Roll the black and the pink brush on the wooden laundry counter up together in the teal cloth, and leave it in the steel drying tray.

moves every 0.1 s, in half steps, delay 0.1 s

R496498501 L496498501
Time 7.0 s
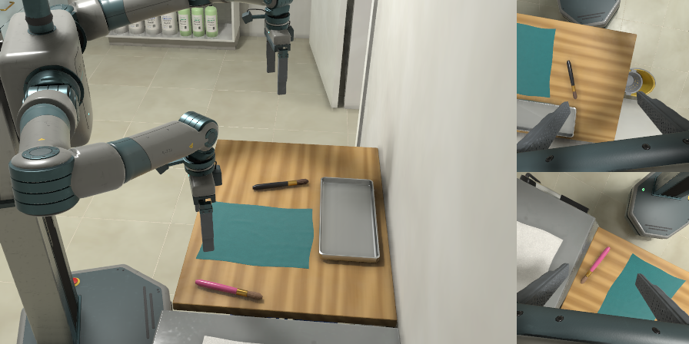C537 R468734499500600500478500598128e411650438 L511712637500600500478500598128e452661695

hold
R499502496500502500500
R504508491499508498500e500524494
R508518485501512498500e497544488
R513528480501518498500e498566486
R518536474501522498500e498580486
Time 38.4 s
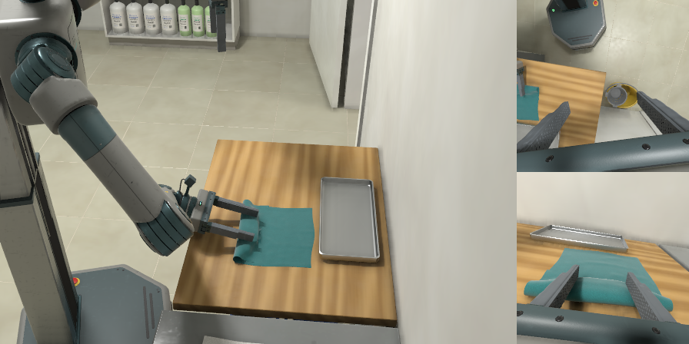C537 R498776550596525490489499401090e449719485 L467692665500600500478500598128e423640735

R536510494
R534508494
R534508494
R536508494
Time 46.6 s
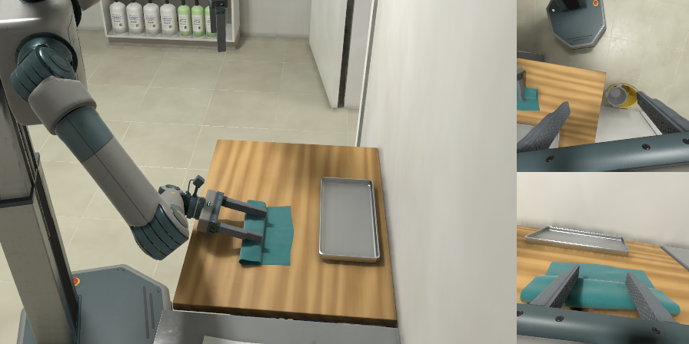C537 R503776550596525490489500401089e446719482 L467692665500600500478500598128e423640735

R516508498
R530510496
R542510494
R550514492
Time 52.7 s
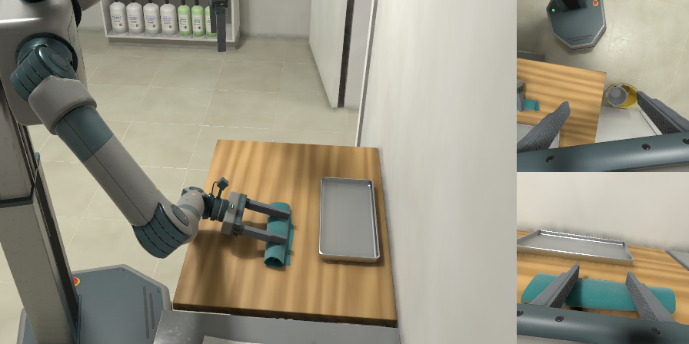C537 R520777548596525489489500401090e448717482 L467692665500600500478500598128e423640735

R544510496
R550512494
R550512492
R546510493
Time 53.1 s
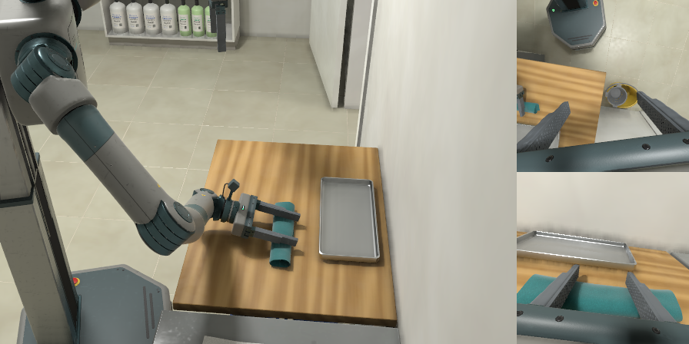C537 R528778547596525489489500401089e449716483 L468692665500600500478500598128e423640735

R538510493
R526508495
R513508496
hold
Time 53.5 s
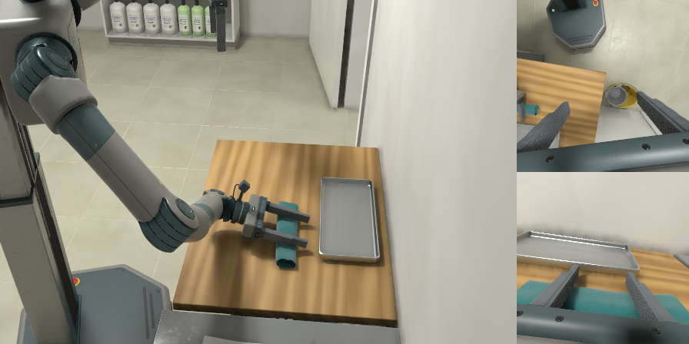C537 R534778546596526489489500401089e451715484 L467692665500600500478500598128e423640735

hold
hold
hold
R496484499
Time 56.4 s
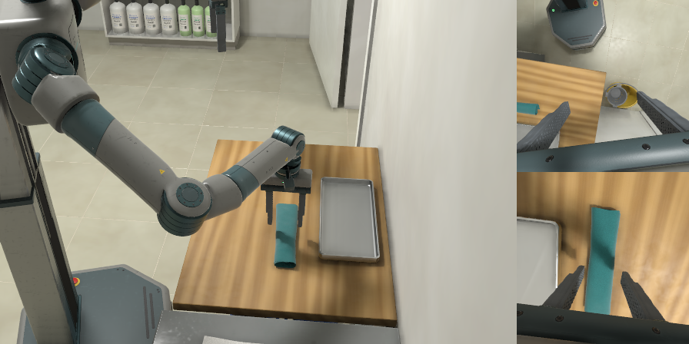C537 R517772548500600502401500511070e460703484 L468692664500600500478500598128e423640735

R501526504496488499500
R501538504496488499500
R501542502
R498540501
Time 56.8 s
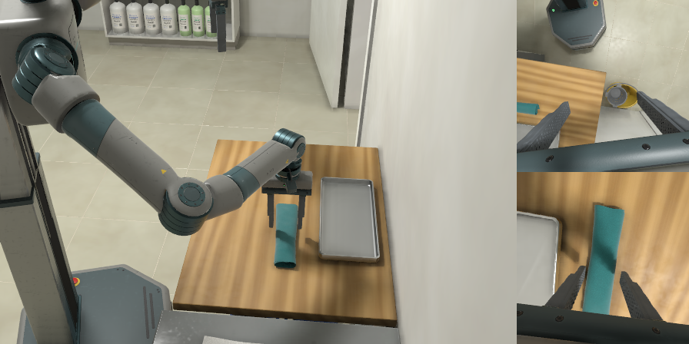C537 R518776548500600500400500506066e460704485 L468692664500600500478500598128e423640735

R498536501
R498524501
hold
hold
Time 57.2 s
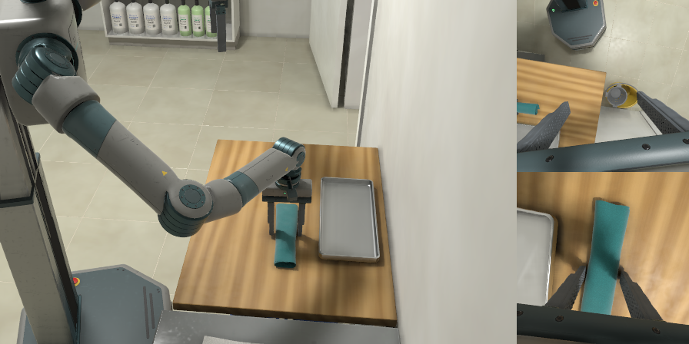C537 R518783548500600499400500505066e459707487 L468692664500600500478500598128e423640735

hold
R498498501500500500493
hold
hold
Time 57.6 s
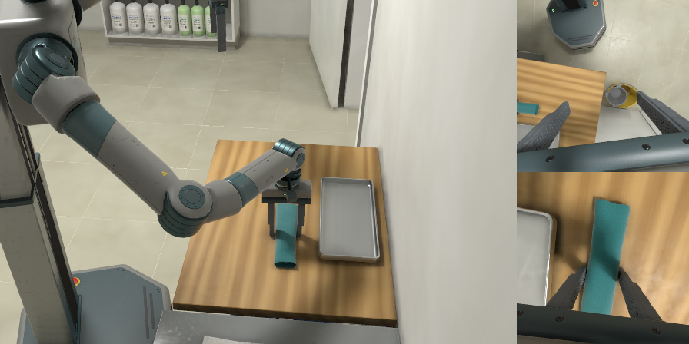C537 R518783548500600499400500505059e459707487 L468692664500600500478500598128e423640735

R498498499500500500493
hold
R498498499500500500493
hold
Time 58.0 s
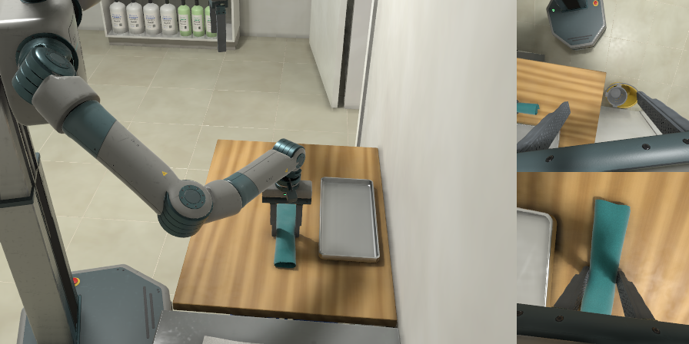C537 R518783548500600499400500505045e459707487 L468692664500600500478500598128e423640735

R498498501500500500497
hold
hold
R498498501500500500493
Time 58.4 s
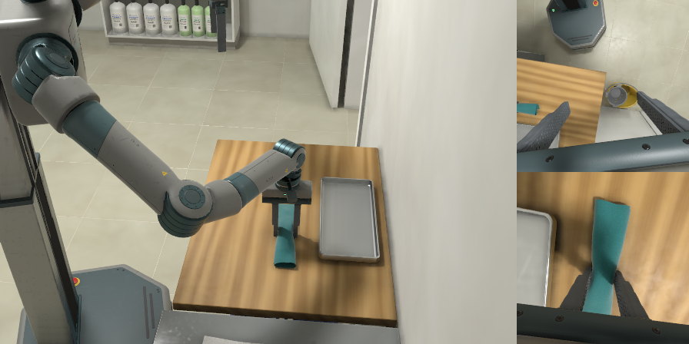C537 R518783548500600499400500505042e459707487 L468692664500600500478500598128e423640735

hold
R498498501500500500493
hold
R498498501500500500493
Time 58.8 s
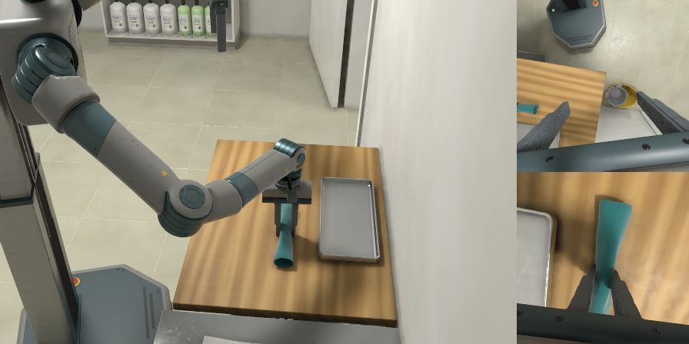C537 R518783548500600499400500505029e459707487 L468692664500600500478500598128e423640735

hold
R498498499500500500493
hold
hold
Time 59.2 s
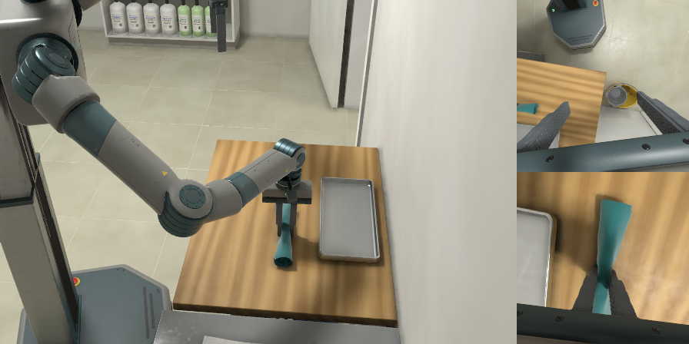C537 R518783548500600500400500505021e459707487 L468692664500600500478500598128e423640735

hold
R498498501499500498493
hold
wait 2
R498482501
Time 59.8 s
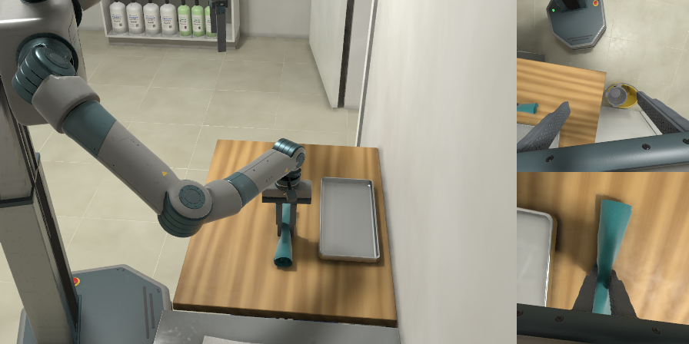C537 R518783548500600499400500505021e459707487 L468692664500600500478500598128e423640735

R498464501
R498438501
R502422501
R519416507501500498500
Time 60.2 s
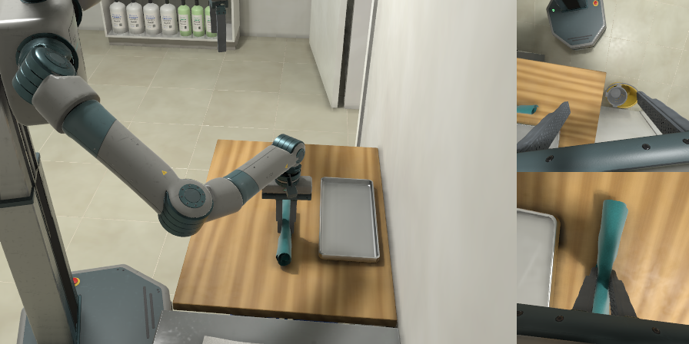C537 R518778548501600499400501505021e460705486 L468692664500600500478500598128e423640735

R541424513501500496500
R566448520500500494500
R587472527499498490500
R599490532499498488500
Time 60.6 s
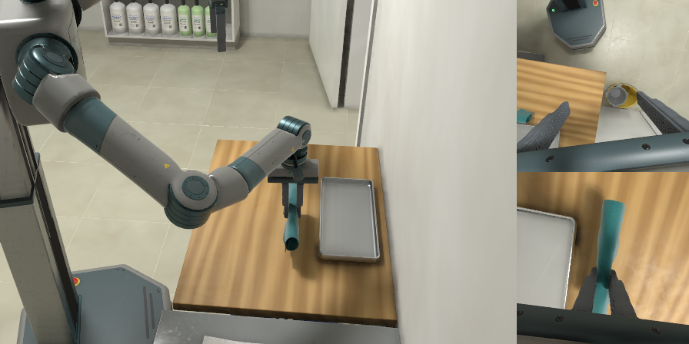C537 R524766550503600500400503505021e464700488 L467692664500600500478500598128e423640735

R603496533499500484500
R603498533499500484500
R603498531499500484500
R601500531499500484500e538482583
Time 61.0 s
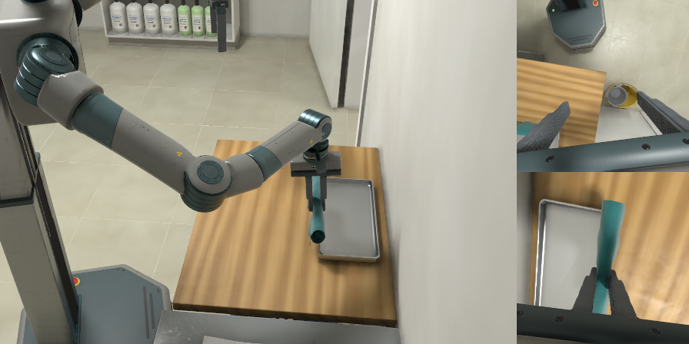C537 R542765556509600500401509505021e471698500 L468692665500600500478500598128e423640735

R601500531499500484500
R596504529500500485500
R584510524500500485500
R559522516
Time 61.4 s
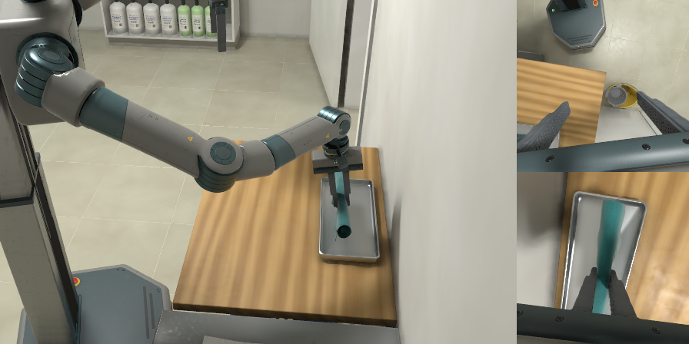C537 R559766561517599500401517504021e476695513 L468692664500600500478500598128e423640735

R536530508
R515524502
R504514499
hold
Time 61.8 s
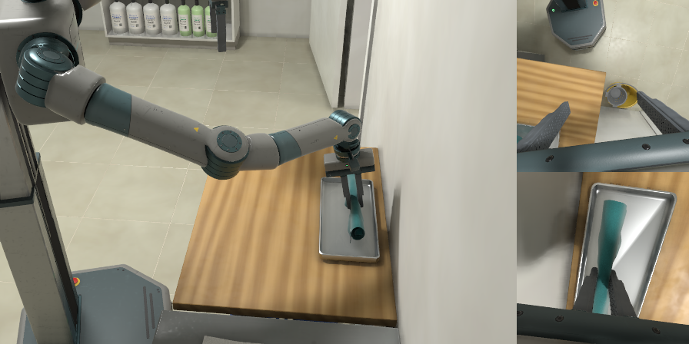C537 R567770563520598500402520504021e478695522 L468692665500600500478500598128e423640735

hold
hold
hold
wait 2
R484506501
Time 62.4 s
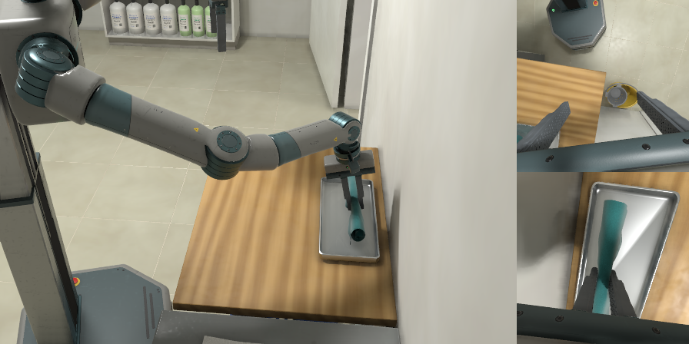C537 R568771563521598500402521504021e478695523 L468692665500600500478500598128e423640735

R471516500
R458526500498498501500
R456528498
R454530501
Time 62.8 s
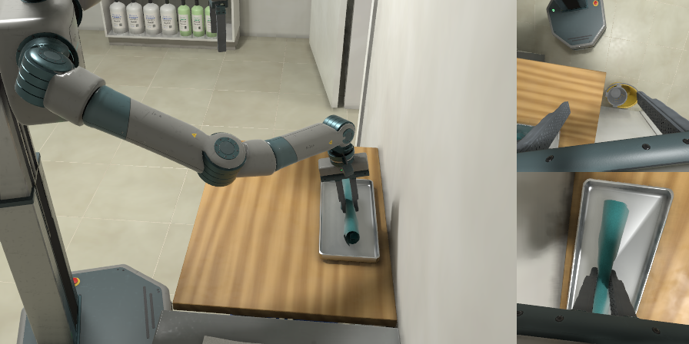C537 R563774563521598499402521504021e477698520 L468692665500600500478500598128e423640735

R455530503
R461526501
R467522501
R479512500
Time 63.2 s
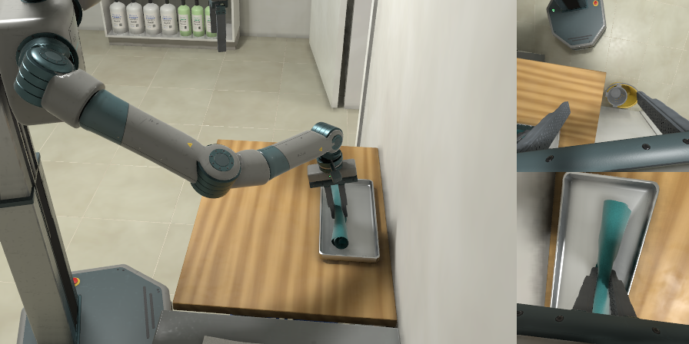C537 R556779564521598499402521503021e474702515 L468692665500600500478500598128e423640735

hold
hold
hold
R504496499500500500508
R510494499500502500518
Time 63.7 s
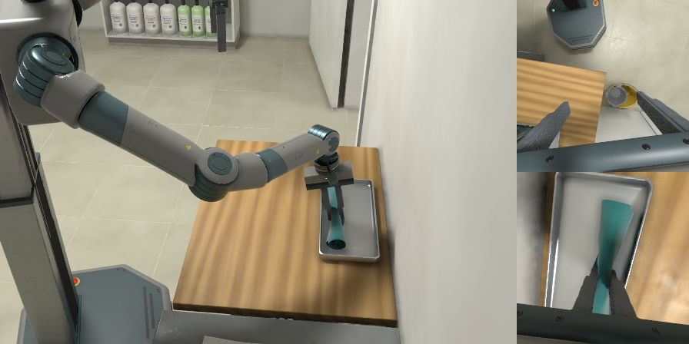C537 R555781564521598499402521503021e472704513 L468692665500600500478500598128e423640735

R515492500
R515492500500502500517
R515490500
R514490498
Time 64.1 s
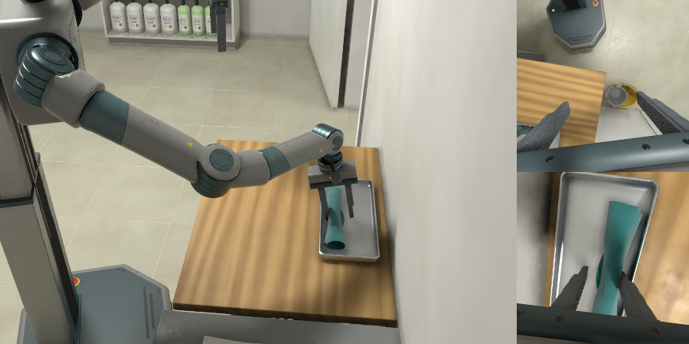C537 R557780564520598499402520504056e473703515 L468692665500600500478500598128e423640735

R514480498
R516472498
R520466498
R522464498
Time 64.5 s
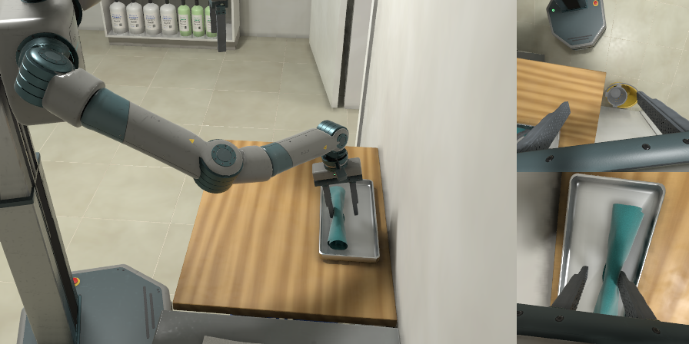C537 R560777563520598499402520504056e475701517 L468692665500600500478500598128e423640735

R514452498
R500436500
R471426502e502474464
R440428503
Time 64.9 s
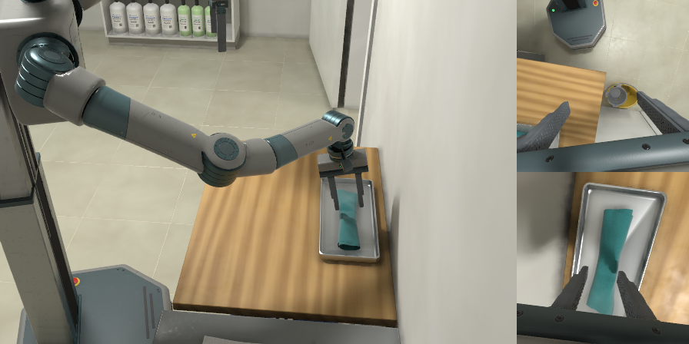C537 R562767564521598499402521504056e477696516 L468692665500600500478500598128e423640735

R411436503
R393442504
R383446505
R380448503
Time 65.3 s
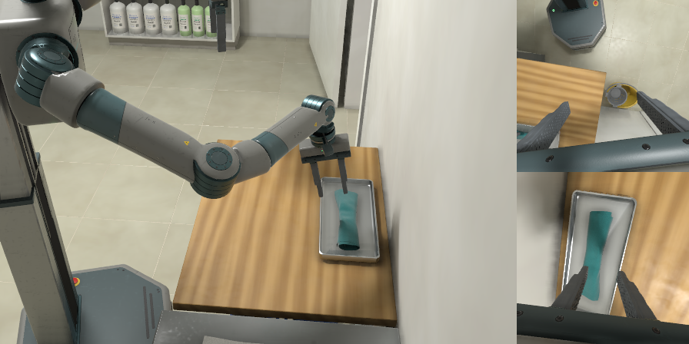C537 R546756564522598499402522505056e473696503 L468692664500600500478500598128e423640735

R383448505
R389452505
R407462504
R430472503
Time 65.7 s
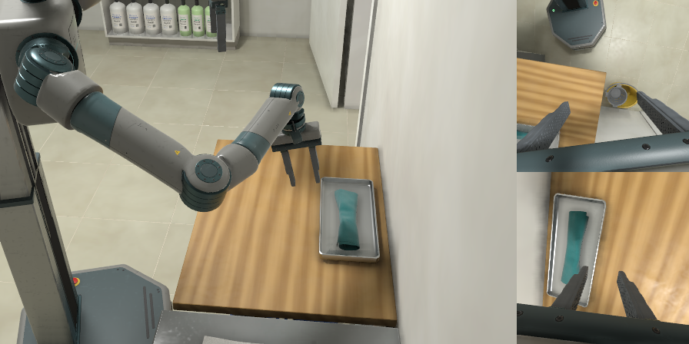C537 R528748565522598499403522505056e469696494 L468692664500600500478500598128e423640735

R459484501
R480492502
hold
hold
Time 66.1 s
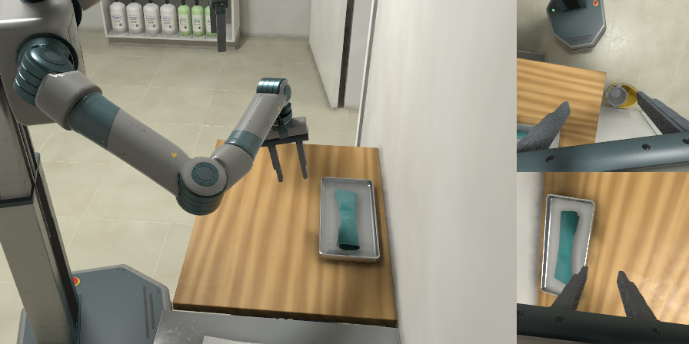C537 R523746565521598499402521504056e468696492 L468692664500600500478500598128e423640735

hold
hold
hold
hold
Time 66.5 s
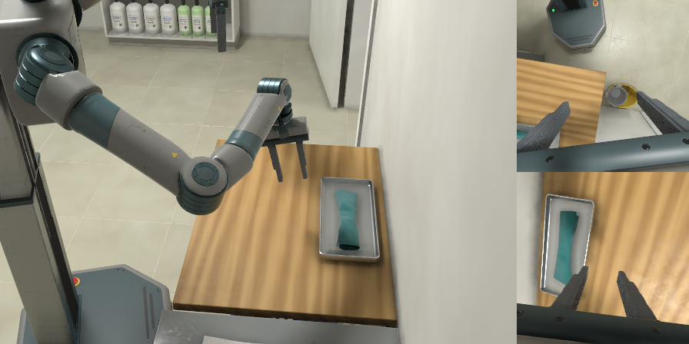C537 R523746565521598499402521505056e468696492 L468692664500600500478500598128e423640735

hold
hold
hold
hold
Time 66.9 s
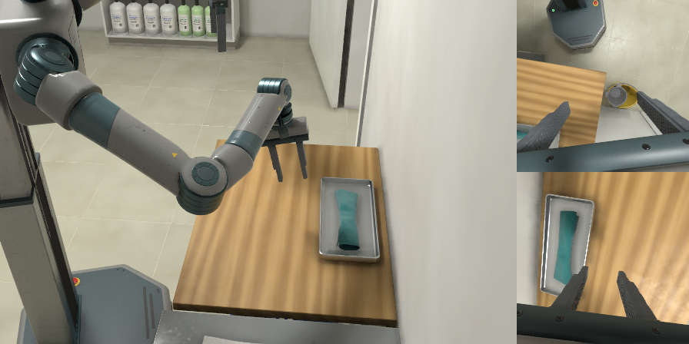C537 R523746565520598499402521505056e468696492 L468692664500600500478500598128e423640735

done
